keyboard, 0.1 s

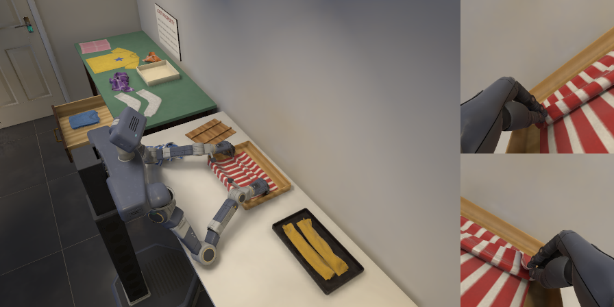R 174 1303 1201, 33 83 45, 71 -53 46, 0, tips 14 41 125, 23 49 125, 4 48 126, -13 47 122, -28 49 110. L 16 1308 1470, 47 85 25, -75 53 -38, 0, tips 14 -44 125, 23 -47 124, 3 -55 127, -13 -47 122, -27 -48 109. Base. Camera 2159, 0 66 75, 100 0 0

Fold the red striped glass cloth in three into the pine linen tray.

R> d6 r7 i2 q1 L> d3 r4 w2 i1 l1
